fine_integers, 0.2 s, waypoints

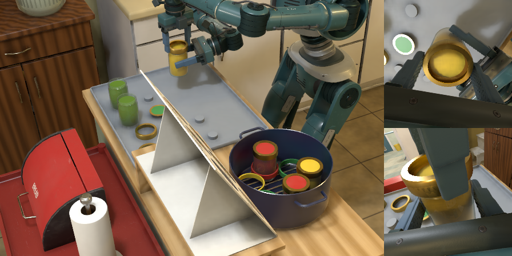R 503 -59 145, 97 -17 -19, -18 -98 0, 66. L 495 -57 199, 1 0 -100, -99 -17 -1, 70. Base. Camera 1122 1552 1141, -30 -74 -60, -91 41 -5
50297,-5939,14539,23258,-2051,19266,6611,49496,-5736,19909,-23924,20242,-76,7044,0,0,0

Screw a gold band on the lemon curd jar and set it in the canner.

50269,-5959,14648,23295,-1951,19322,5492,49466,-5763,19407,-23660,20551,-85,5776,-5,3,0
